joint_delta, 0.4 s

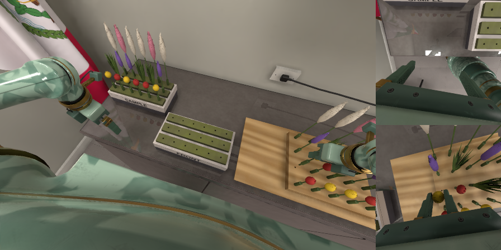R joints 90 75 -115 126 68 -67 84, 397 -339 160, 35 -1 -94, -1 -100 0, 27. L joints -35 76 24 139 100 -101 59, 276 373 203, 7 -1 -100, -24 -97 0, 110. Torso joints 384. Base. Camera 113 21 639, 48 16 -86, 31 -95 0

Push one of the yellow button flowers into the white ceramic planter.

R549421510580558431499495 L501501495498496504498500 T501 B500500500
